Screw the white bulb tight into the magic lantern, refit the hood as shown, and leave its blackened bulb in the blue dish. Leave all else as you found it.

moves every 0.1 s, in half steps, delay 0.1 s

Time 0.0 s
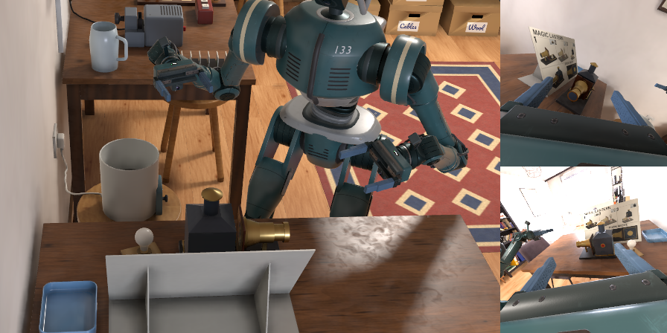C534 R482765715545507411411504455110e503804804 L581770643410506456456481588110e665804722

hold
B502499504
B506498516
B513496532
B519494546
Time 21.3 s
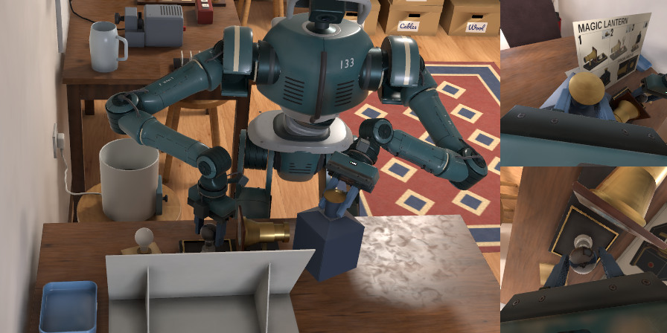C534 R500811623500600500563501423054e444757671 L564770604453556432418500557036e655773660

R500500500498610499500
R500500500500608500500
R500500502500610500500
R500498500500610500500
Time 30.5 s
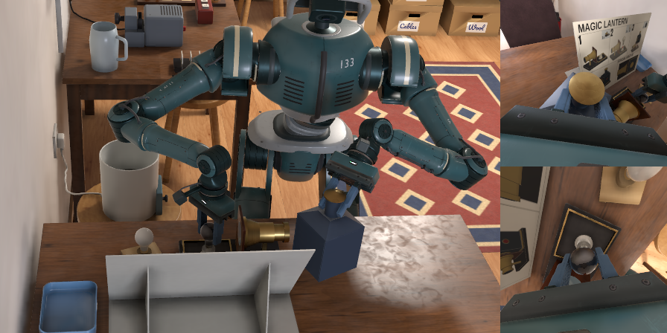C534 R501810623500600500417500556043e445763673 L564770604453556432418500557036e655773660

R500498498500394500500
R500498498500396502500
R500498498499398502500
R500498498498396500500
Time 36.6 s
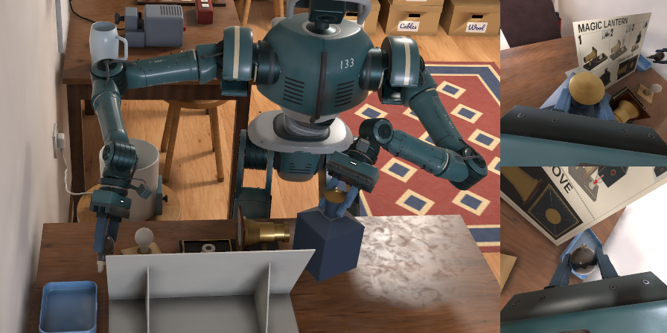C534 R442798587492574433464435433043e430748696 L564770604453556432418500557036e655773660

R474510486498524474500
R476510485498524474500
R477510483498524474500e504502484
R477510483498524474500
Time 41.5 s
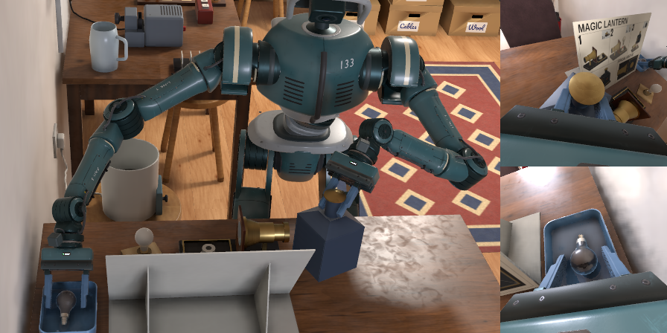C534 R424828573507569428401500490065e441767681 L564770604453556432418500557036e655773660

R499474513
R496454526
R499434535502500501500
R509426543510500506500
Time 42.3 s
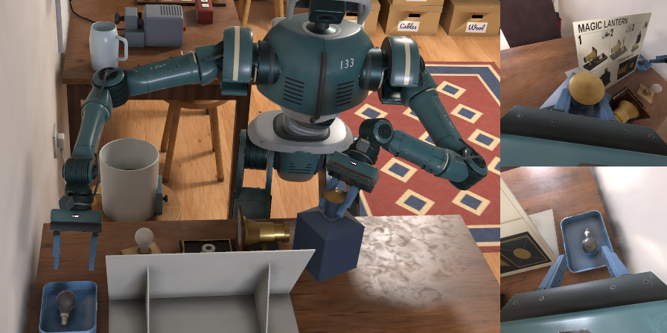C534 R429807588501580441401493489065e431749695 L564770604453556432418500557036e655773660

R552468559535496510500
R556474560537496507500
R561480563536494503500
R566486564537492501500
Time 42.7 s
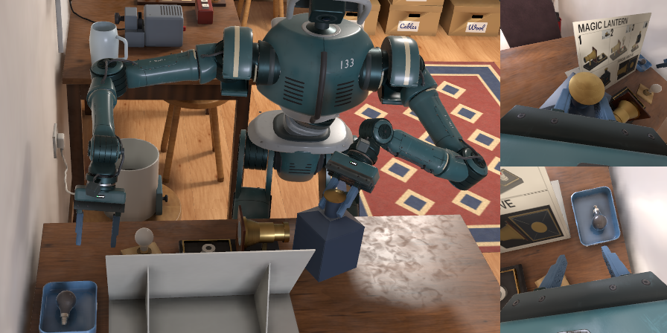C534 R441801602495593463402488484065e430747696 L563770604453556432418500557036e655773660

R566492564537492499500
R560500559534492496500
R553504555532492494500
R542506545528494495500
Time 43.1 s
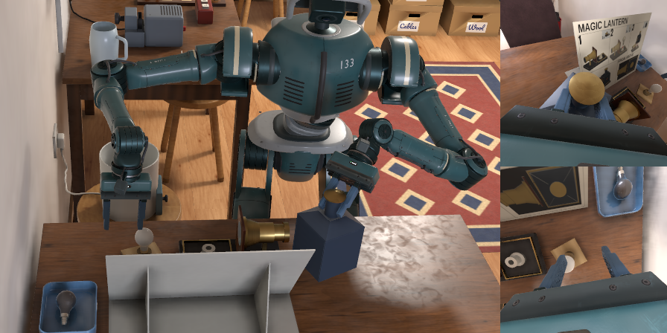C534 R453800615497599487403494476065e431747693 L564770604453556432418500557036e655773660

R531506531519494495500
R517504518512496497500
R508502508
hold
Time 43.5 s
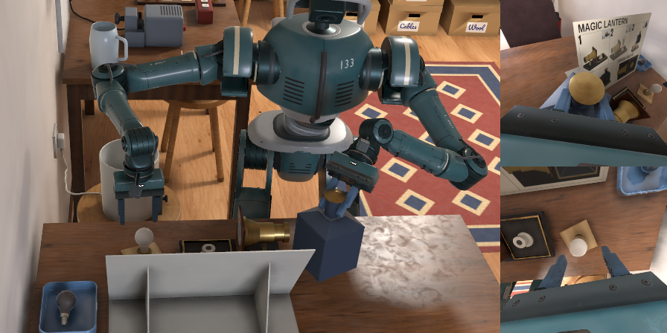C534 R459801621500600500404500473065e432748691 L563770604453556432418500557036e655773660

hold
hold
hold
R507516504
R512532507
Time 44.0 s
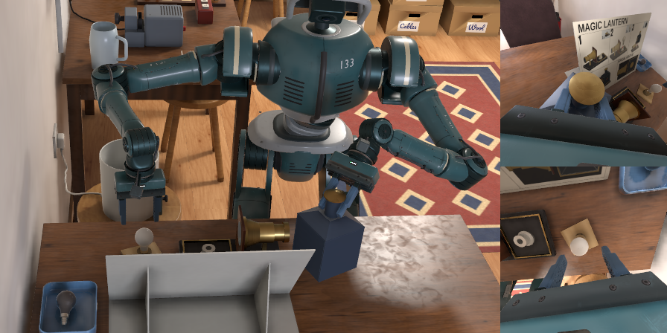C534 R460802622500600500404500473065e432749691 L564770604453556432418500557036e655773660

R512548507
R510556506
R505554503
R500546502
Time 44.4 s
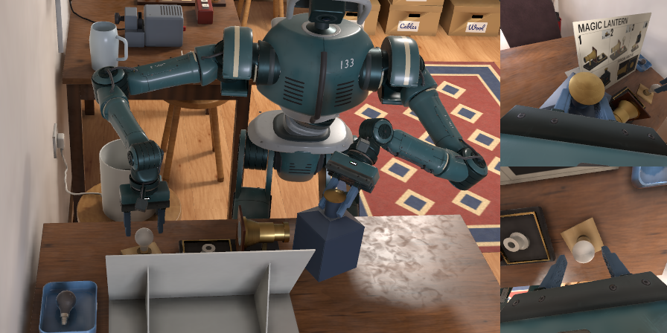C534 R462813623500600500404500473065e432751692 L564770604453556432418500557036e655773660

R500536500
R500526500
R500514500
hold
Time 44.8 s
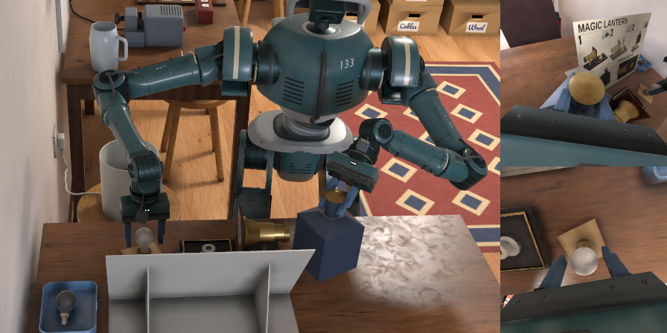C534 R462819623500600500404500473065e432753691 L564770604453556432418500557036e655773660

hold
hold
R500498500500500500496
hold
hold
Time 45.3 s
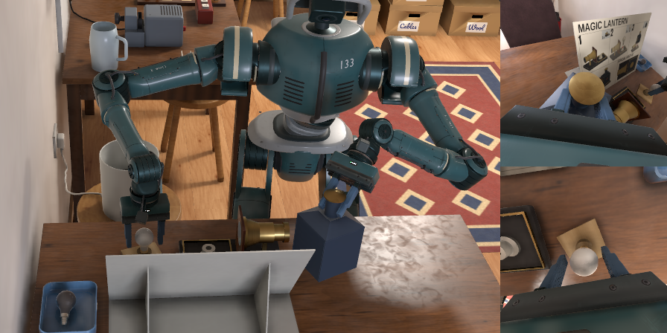C534 R462819623500600500404500473061e432753691 L564770604453556432418500557036e655773660

R500500500500500500496
hold
R500500500500500500496
hold
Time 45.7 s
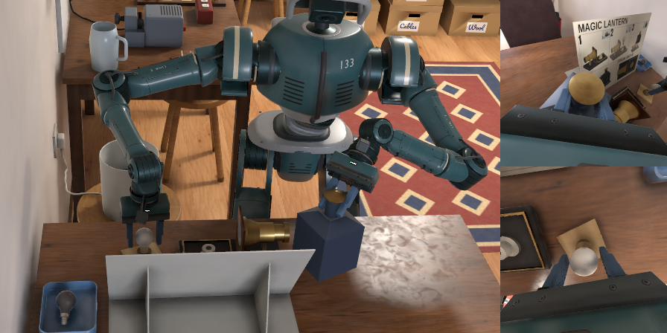C534 R462819623500600500404500473053e432753691 L564770604453556432418500557036e655773660

R500500500500500500496
hold
R500500500500500500496
hold
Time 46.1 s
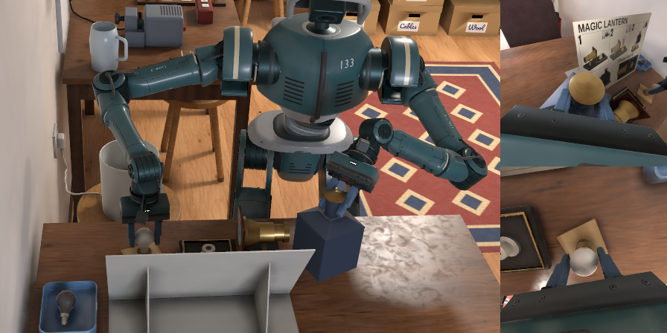C534 R462819623500600500404500473045e432753691 L564770604453556432418500557036e655773660

R500500500500500500496
hold
R500500500500500500496
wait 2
R500490500
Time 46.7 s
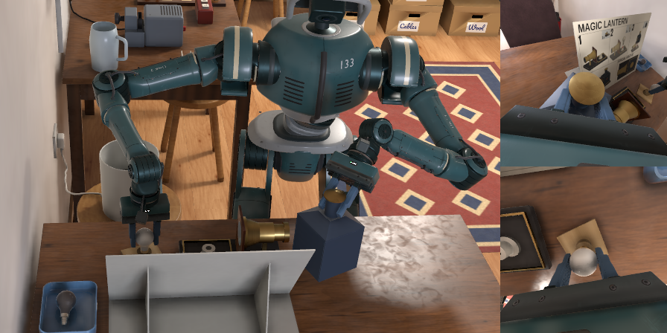C534 R462819623500600500404500473043e432753691 L564770604453556432418500557036e655773660

R500470502
R504448501498500500500
R513430501495498503500
R528432497485492508500
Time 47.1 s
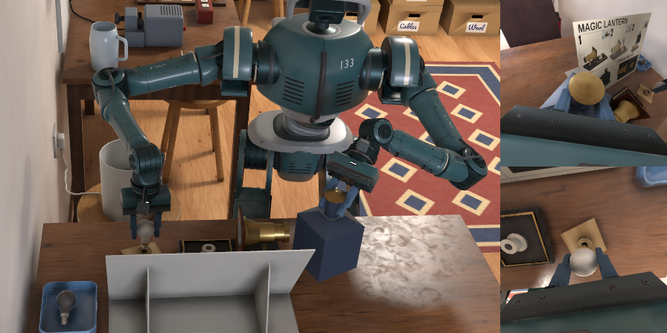C534 R463809623499600498404498472043e432750692 L563770604453556432418500557036e655773660

R546448495476488512500
R567462496476482512500
R587466495483474506500e513506468
R596474496498472500500e523512445
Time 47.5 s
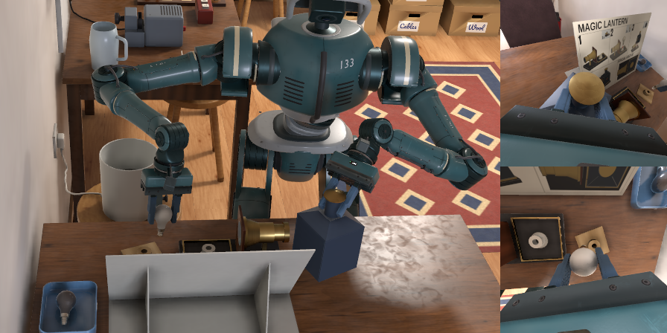C534 R477799622493598481409486460043e433750689 L563770604453556432418500557036e655773660

R599480500516474496500
R594492503525478494500
R580506505527482493500
R554520503519488495500
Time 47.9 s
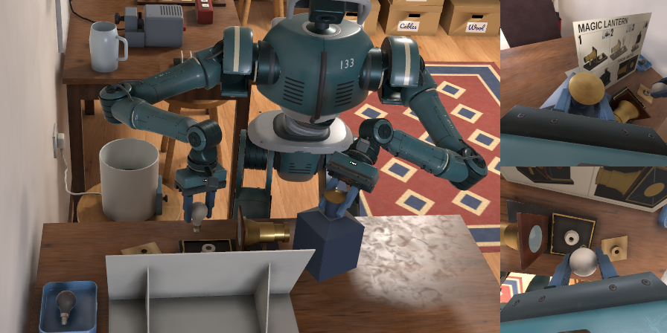C534 R497797623499600496417497444043e442755673 L564770604453556432418500557036e655773660

R527530501510494498500
R509528502
R500514500
hold
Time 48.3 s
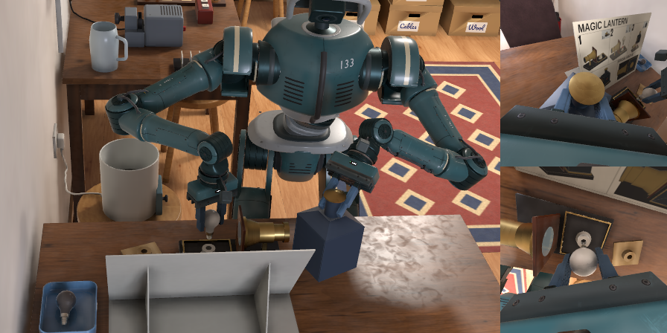C534 R500802623500600500419500442043e444757671 L563770604453556432418500557036e655773660

R500500500
hold
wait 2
R500500500500454500500
R500500500500406500500
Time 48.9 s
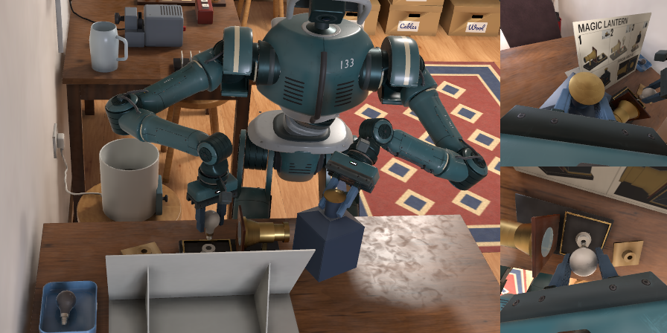C534 R501802623500600500427500431043e444757671 L564770604453556432418500557036e655773660

R498498500500390500500
R500498500500392500500
R500500500500390500500
R500500500500390502500
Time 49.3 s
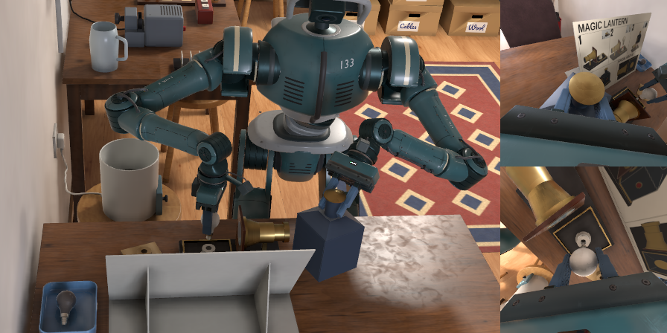C534 R500802623500600500502500400043e443756671 L564770604453556432418500557036e655773660

R500500500500390502500
R502500500500390500500
R500500500500390500500
R500500500500388500500
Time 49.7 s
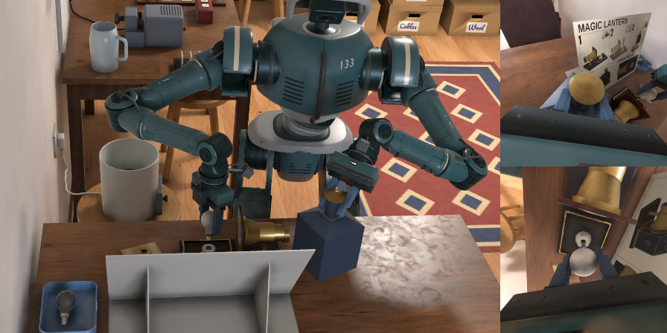C534 R500802623500600500575500434043e443755671 L564770604453556432418500557036e655773660

R500500502500388502500
R500502500500398502500
R500512500500438500500
R502522500500478500500
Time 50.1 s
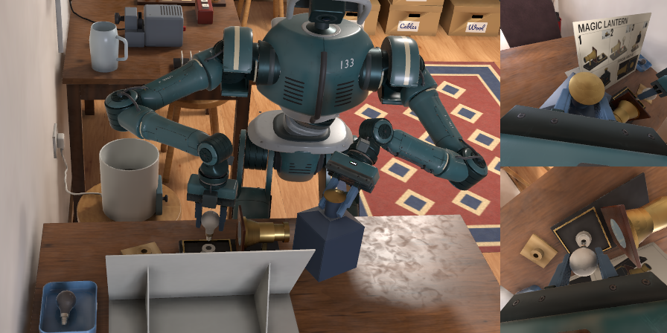C534 R501803623500600500600500497043e443755671 L564770604453556432418500557036e655773660

R502524500
R502522501
R500518500
R500516500e497498503
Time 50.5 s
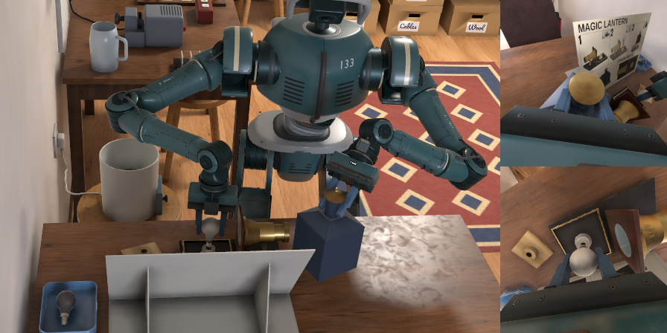C534 R501808623500600500600500499043e444756671 L564770604453556432418500557036e655773660

R500518500
R498516500
R500510500
hold
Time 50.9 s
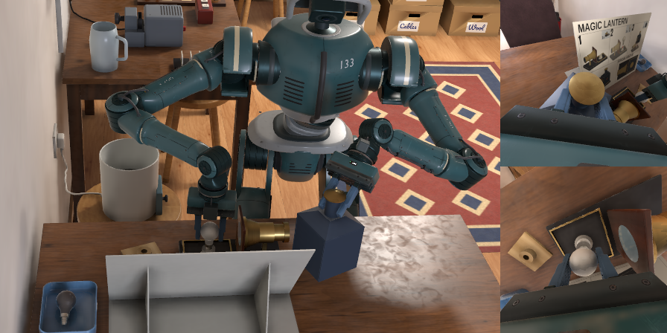C534 R501811623500600500600500499043e443756671 L563770604453556432418500557036e655773660

hold
R502502500500504500500
R500502500500518500500
R500502500500554500500
R500502500500592498500
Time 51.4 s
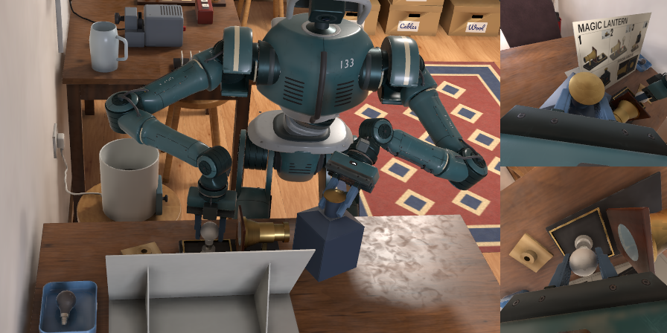C534 R501811623500600500599500488043e443757671 L564770604453556432418500557036e655773660

R500502500500608498500
R502502500500612498500
R502502500500612498500
R502502500500612498500
